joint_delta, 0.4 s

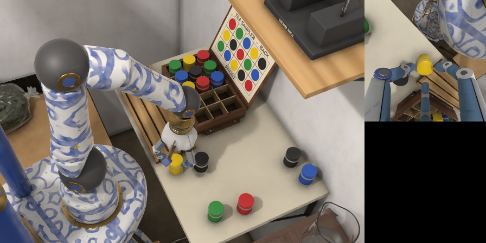R joints 54 -4 35 142 8 44 -112, 313 -60 947, -3 8 -100, 5 100 7, 49, tips 0 -33 146, 28 16 146, -28 16 146. Torso joints 520. Base. Camera -131 -556 2054, 39 42 -82, 74 -67 1

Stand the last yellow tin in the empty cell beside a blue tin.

R499505501502491495508499t500500500i500500500m500500500 B500500500
